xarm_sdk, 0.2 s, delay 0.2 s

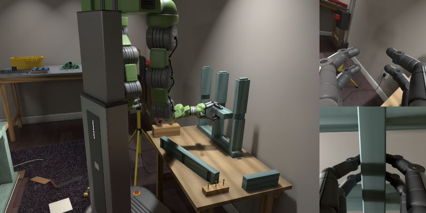R 551 -187 255, 80 -59 0, 0 0 -100, 28, tips 18 -21 146, 18 23 146, -18 23 146, -18 -21 146. L 317 376 213, 90 43 -6, 42 -84 33, 46, tips 18 31 147, 18 -31 146, -18 -31 146, -18 31 147. Base. Camera -623 -1039 743, 60 73 -31, 77 -64 1
right.set_servo_cartesian([550.7, -186.6, 254.7, -89.8, 0.1, -126.4])
right.set_gripper_position(189)
right.move_thumb(18.1, -21.0, 146.2)
right.move_index(18.4, 23.1, 146.4)
right.move_middle(-18.4, 23.0, 146.2)
right.move_ring(-18.4, -21.2, 145.6)
left.set_servo_cartesian([317.0, 375.7, 212.8, 100.4, -70.6, 105.6])
left.set_gripper_position(311)
left.move_thumb(18.4, 31.2, 146.9)
left.move_index(18.4, -31.0, 146.1)
left.move_middle(-18.4, -31.0, 146.1)
left.move_ring(-18.4, 31.2, 146.9)
base.move(0.0, 0.0, 0.0)

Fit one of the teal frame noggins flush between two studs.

right.set_servo_cartesian([582.0, -199.1, 255.6, -89.6, 0.2, -126.5])
right.set_gripper_position(91)
right.move_thumb(18.1, 7.0, 133.1)
right.move_index(18.4, -19.1, 123.7)
right.move_middle(-18.4, -18.0, 124.2)
right.move_ring(-18.4, 16.5, 125.7)
left.set_servo_cartesian([316.8, 375.8, 212.8, 100.4, -70.6, 105.7])
left.set_gripper_position(313)
left.move_index(18.4, -31.3, 146.1)
left.move_middle(-18.4, -31.3, 146.1)
left.move_ring(-18.4, 31.1, 146.9)
base.move(0.2, 0.0, 0.0)
